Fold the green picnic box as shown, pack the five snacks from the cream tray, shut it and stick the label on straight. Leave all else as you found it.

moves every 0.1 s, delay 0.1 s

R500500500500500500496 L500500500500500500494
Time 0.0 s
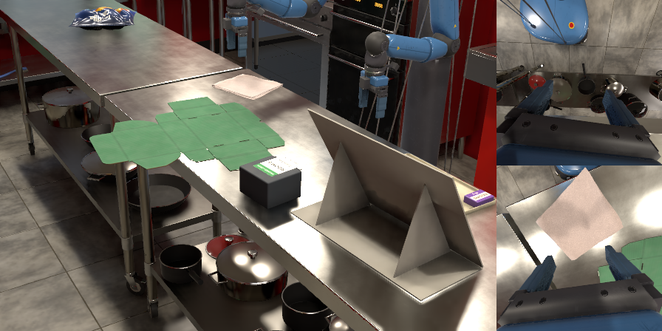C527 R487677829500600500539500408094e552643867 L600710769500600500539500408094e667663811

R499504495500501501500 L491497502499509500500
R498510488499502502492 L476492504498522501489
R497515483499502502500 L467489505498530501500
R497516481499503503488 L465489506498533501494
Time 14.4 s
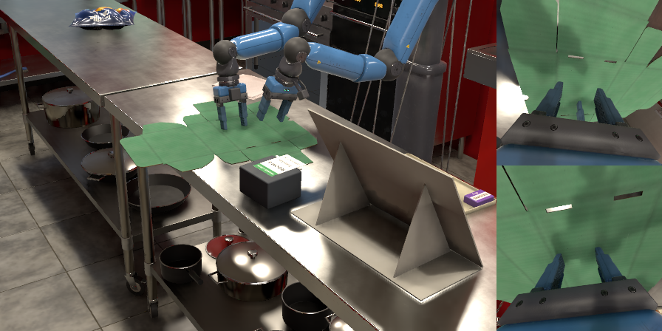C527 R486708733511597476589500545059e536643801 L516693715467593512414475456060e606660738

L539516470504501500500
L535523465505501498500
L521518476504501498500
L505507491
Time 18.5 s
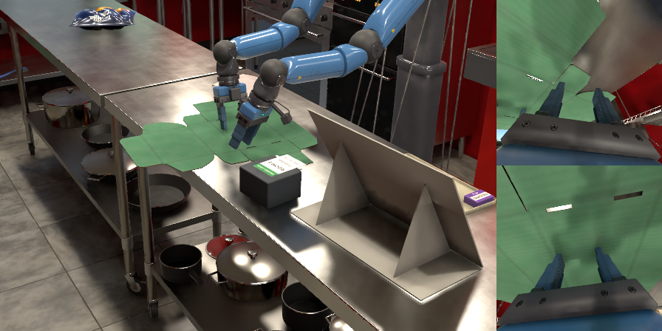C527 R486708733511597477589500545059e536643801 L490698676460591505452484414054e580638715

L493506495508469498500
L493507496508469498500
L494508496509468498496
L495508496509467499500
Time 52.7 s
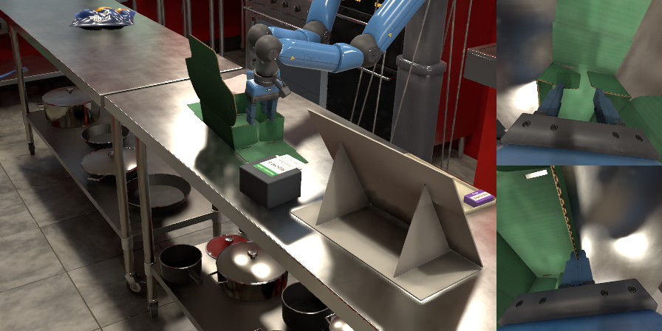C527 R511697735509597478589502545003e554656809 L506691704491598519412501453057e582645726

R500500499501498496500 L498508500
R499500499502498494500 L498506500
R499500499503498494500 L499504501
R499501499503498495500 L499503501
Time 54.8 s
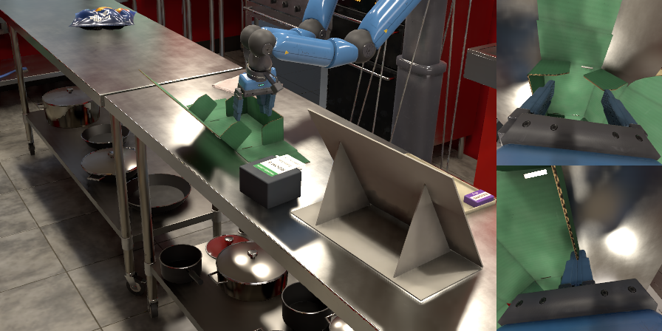C527 R511696734517597481588493546003e550653806 L499685699488598518410497457094e578640723

L499472494498500503500
L501481498
L501493499
hold
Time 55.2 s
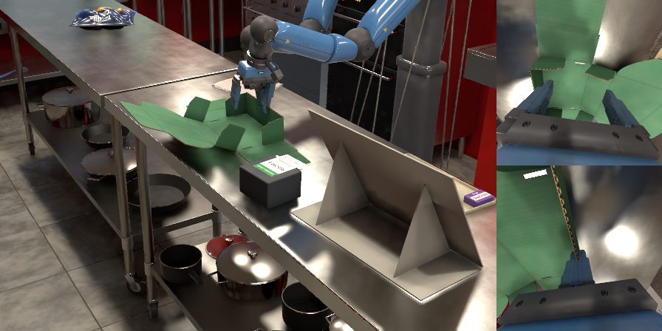C527 R511696734517597481588493546003e550653806 L499676697484597516410493457094e577639722

hold
hold
hold
L501500501
L502499502
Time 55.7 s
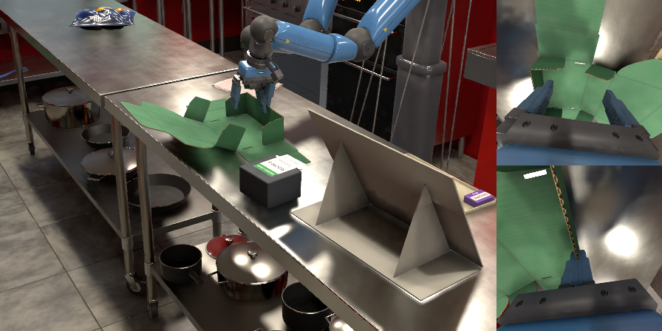C527 R511696734517597481588493546003e550653806 L499676697484597516410493457094e577638722

hold
hold
hold
L493509495
L485518491500499500500
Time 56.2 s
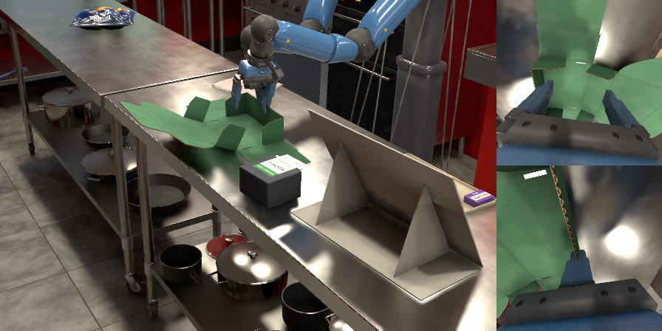C527 R511696734517597481588493546003e550653806 L499675697484597516410493457094e578639722

L482521489
L483521488500499500500
L483521488
L484521489499499501500
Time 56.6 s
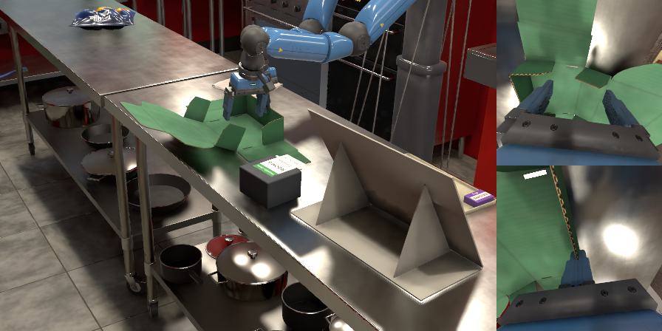C527 R511696734517597481588493546003e551653806 L492684693485598516411494456094e573633719

L494521495497499506500
L506518502495499510500
L516506508498499504500
L522492511503500495500
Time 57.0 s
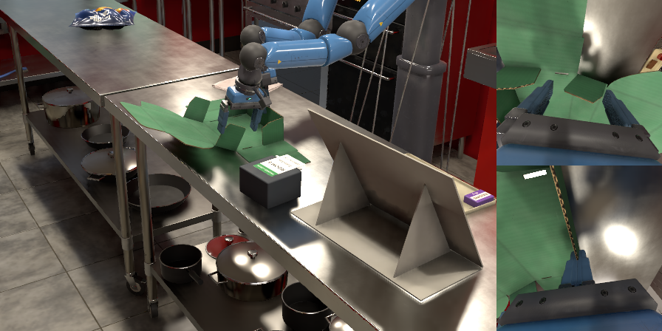C527 R511696734517597481588494546003e551653806 L489693691478597512412485455094e574635720

L524489512505500489500
L525493512506500487500
L525497513505500490500
L523502512503500495488
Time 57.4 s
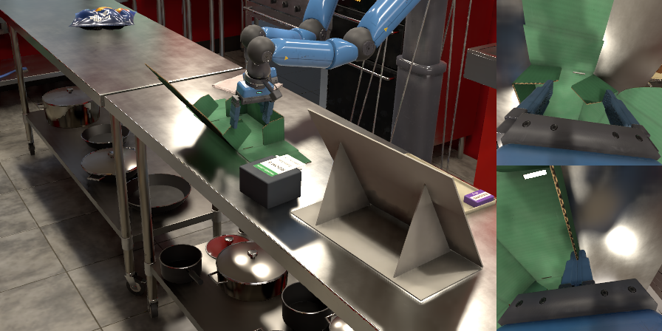C527 R511696734517597481588493546003e551653806 L499689696489598518411498454094e577638721

L518505509
L512507505500501500464
L506511503
L501512502
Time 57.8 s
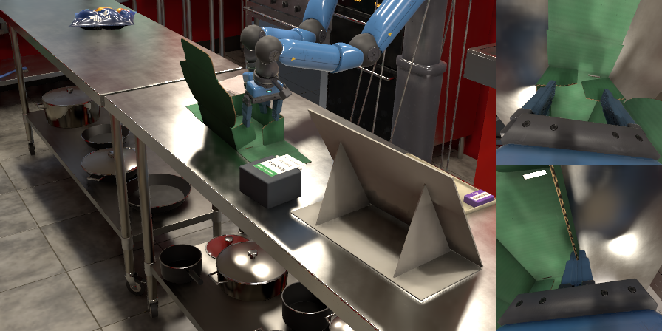C527 R511696734517597481588494546003e551653806 L507690700491598520411501454079e582644724

L498509504
L496507506
L494506509
L493506511
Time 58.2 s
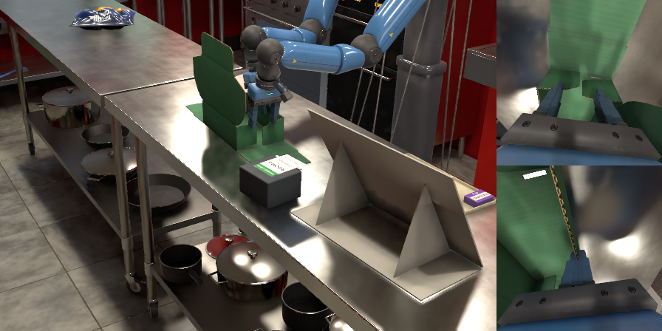C527 R511697734516597481589494546003e551654807 L507692700492598519411502455058e583644724

L494507511501499500500
L496507508
hold
hold
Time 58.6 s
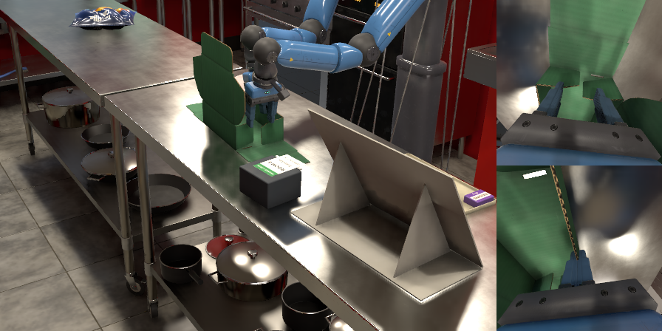C527 R511697735517597481589494546003e551654807 L506692702493598519411502455058e581644725

hold
R501499497501500499524 L498509505
R501499497501500499536 L498511505
L498513505
R500495497 L498514505
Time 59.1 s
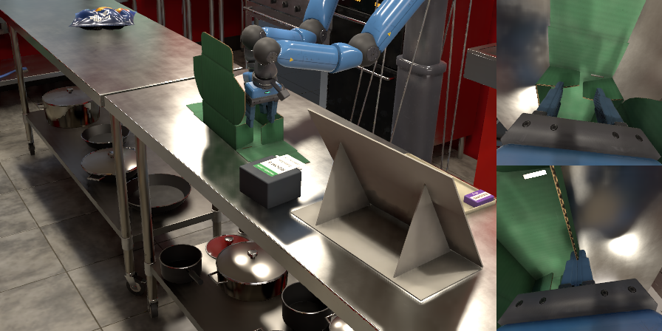C527 R511697735516597481589494546003e551654807 L506692702493598519411502455058e581643725

R500471497
R497451500501501499520
R488464510501508500500 L499514503
R477489523502517500488
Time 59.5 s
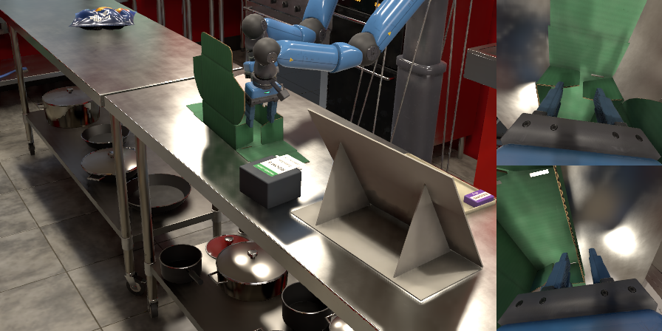C527 R511685734517597481589494545039e549652805 L506692703493598520411502455058e581643725

R463504541503530500500
R451509554505541501492
R447511560506544500500
R448512559506542499494
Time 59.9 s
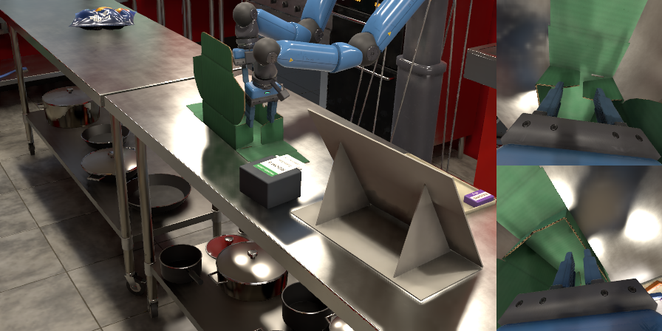C527 R497684751507598481600494504019e547655813 L506692703493598520411503455058e581643725

R451516554506538498500
R455519549506534497495
R457523547506533497500
R458527547506533497494
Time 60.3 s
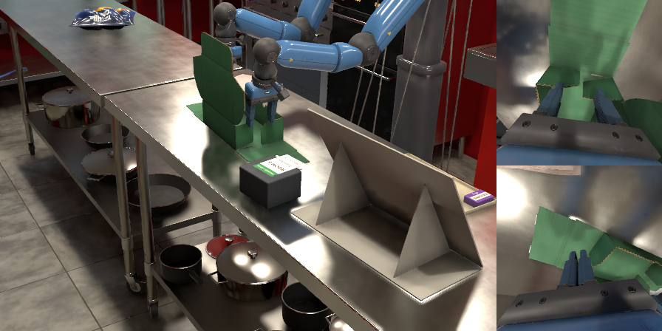C527 R477690775501599487585493448006e542655821 L506692703493598520411503455058e581643725

R459531547507533497500
R462531543506531497500
R476520526504519498500
R490508508
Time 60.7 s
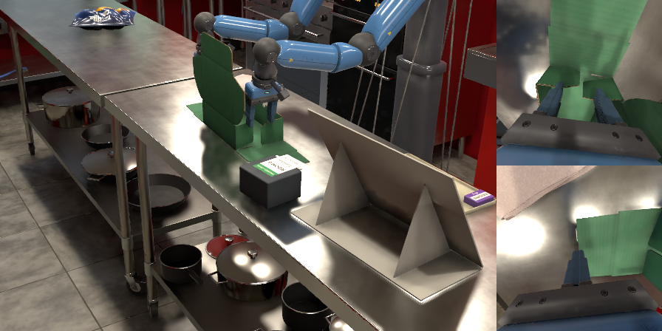C527 R460702795502600495550495414000e533651825 L506692703493598520411503455058e581643725

hold
hold
R498501499500500500500
hold
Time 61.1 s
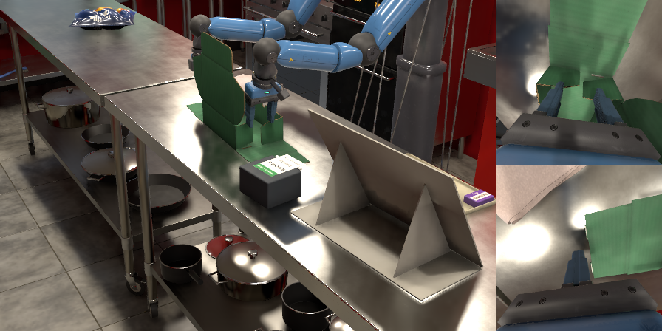C527 R458704797502600497545496411000e532651826 L506692703493598520411503455058e581643725

R497505499
R497512497501500500500
R497516495
R498517495501500500500
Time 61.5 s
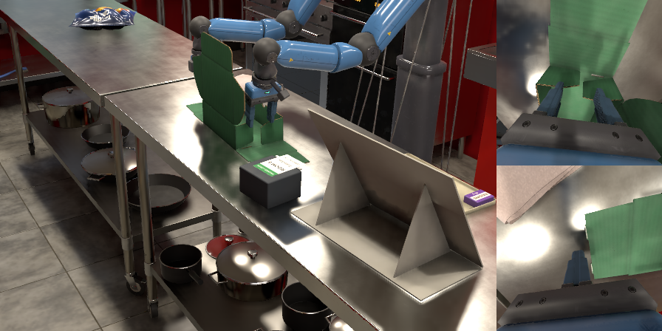C527 R458706797502600497545497411000e532650825 L506692703493598520411503455058e581643725

R498514496
hold
R498505497
R500505494500500500500
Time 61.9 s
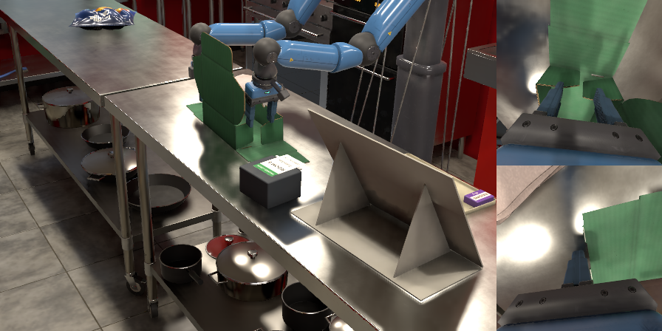C527 R458710796501600498545498411000e531650825 L506692703492598520411502455058e581643725

R501505491
R502505490
R503494489
R504477488
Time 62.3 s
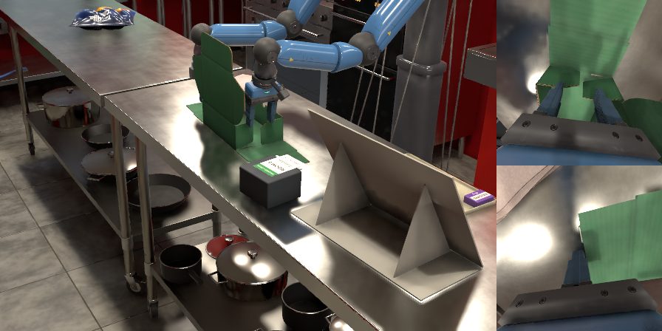C527 R459710794500600499545499411000e532650824 L506692703493598520411502455058e581643725

R507464481
R512463471
R508476480496499498500
R495495504491499495500
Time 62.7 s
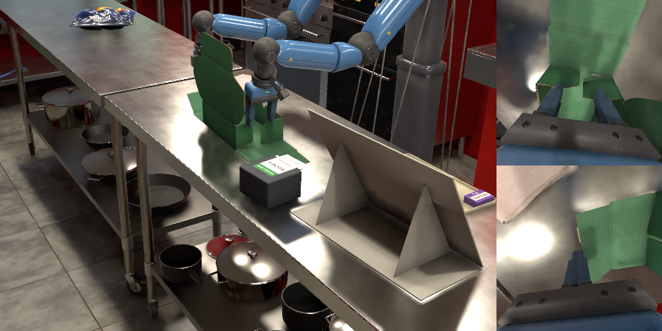C527 R462696789500600499544499410000e533650821 L505692703493598519411502455058e581643725

R486519523487500493500
R485542524483500491500
R490543516485500492500
R495522506
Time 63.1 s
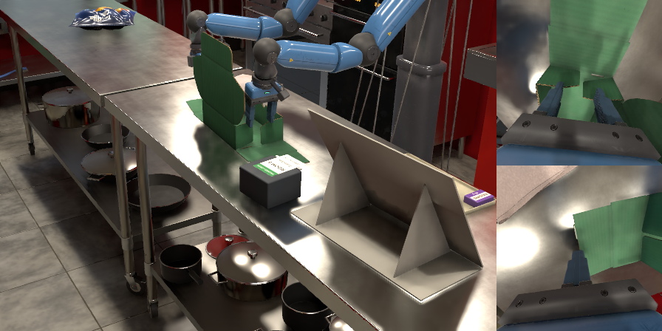C527 R459703794510598482544479413000e529649827 L505692703493598520411503455058e581643725

R498505500
hold
R498501499
R498502498498500499500
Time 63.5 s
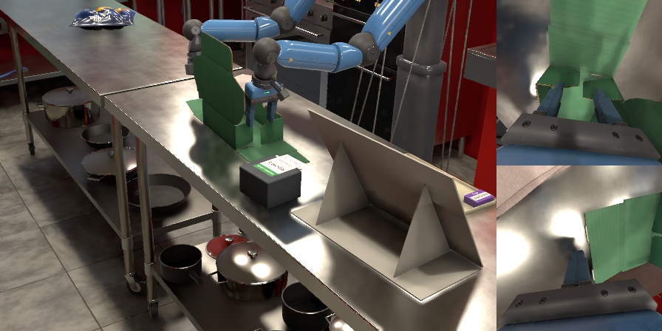C527 R458708796513596476543472414000e527648829 L505692703493598520411503455058e581643725

R499503494495500498500
R500502493495500497500
R501501494496500497500
R501497493494500497500
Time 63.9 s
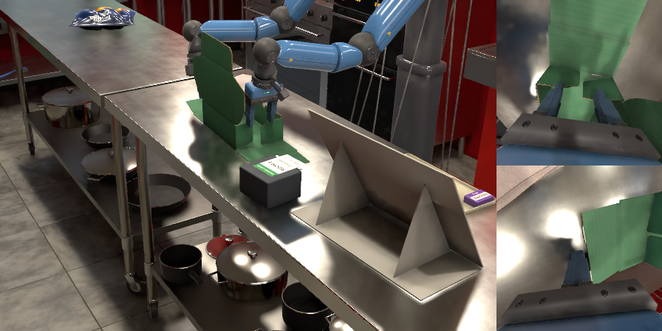C527 R459708794515594471543467416000e527648830 L505692703493598520411503455058e581643725

R502491490488500494500
R505490484482500491510
R510493475479500489508
R511494472483500491530
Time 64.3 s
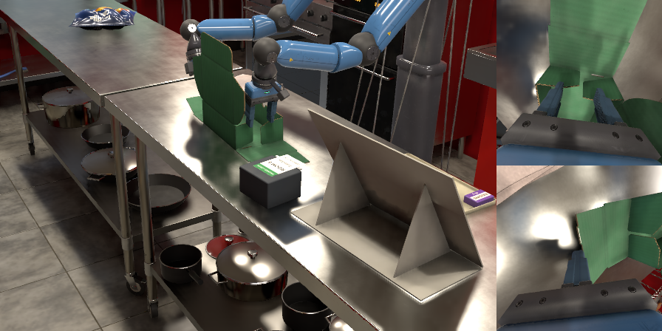C527 R460704791523586455539450423000e525647832 L505692703493598520411503455058e581643725

R507489479491500495500
R505486486497500498540
R505486487498500499540
R505487485498500499540
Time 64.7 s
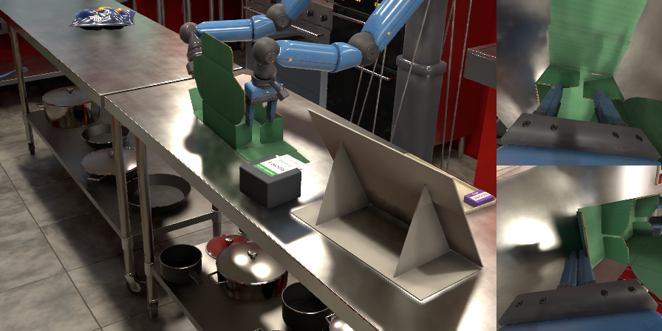C527 R464699782530576442534435432006e525647832 L505692703493598520411503455058e581643725

R506488483499500499540
R509487477499500499540
R514486467499500499531
R517489462500500499515
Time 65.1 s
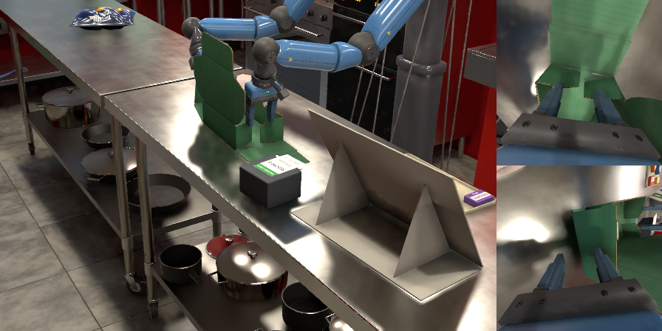C527 R468693776530574440534433434062e527648830 L505692704493598520411503455057e581643725

R517493462501500500500
R515497464503500502492
R514502465507500504500
R510512470511500509500
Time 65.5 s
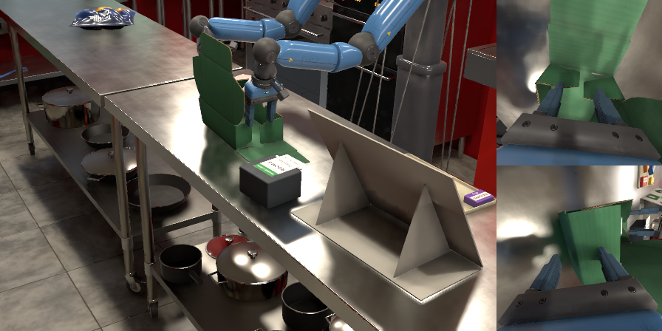C527 R476689760530575441534434433070e532650824 L505692703492598520411503454058e581643725

R504522478514501517500
R498529486514503524490
R494531492513504528500
R491529498515506530483
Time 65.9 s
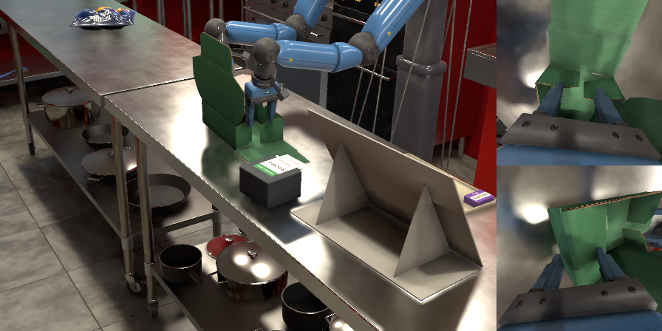C527 R479696750509589456545457422061e541654818 L505692703493598521411503454058e581643725

R490522503518509531500
R491513505515509525476
R493507506508505513500
R494504505503501504490
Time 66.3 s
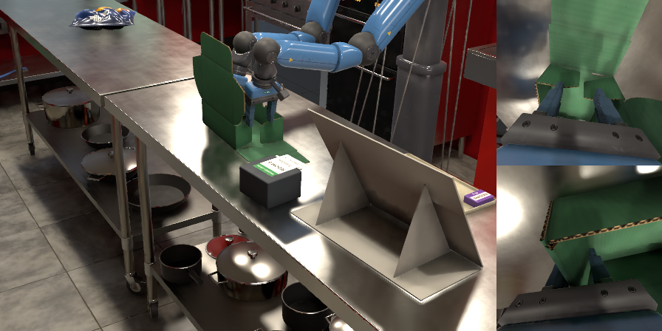C527 R476704751467592478546495412031e554659818 L505692703493598521411503454058e581643725

R495504504502500501490
R495504504501501500490
R496504503501501500491
R496503502501500500492
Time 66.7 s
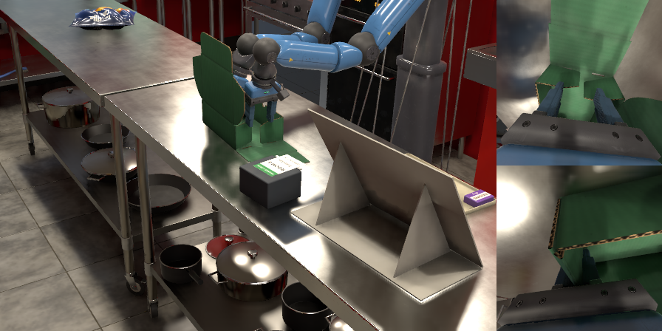C527 R475704753463591480545499411016e555659819 L505692703493598521411503454058e581643725

R497503502501500500493
R497503501501500500493
R497503501501500499493
hold
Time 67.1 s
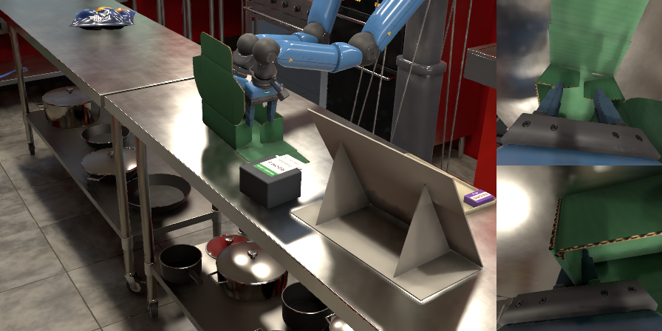C527 R475705753462590480545500411014e555660819 L505692703493598521411503454058e581643725

hold
hold
R497506501501500500507 L500510500
R497509501 L500505500
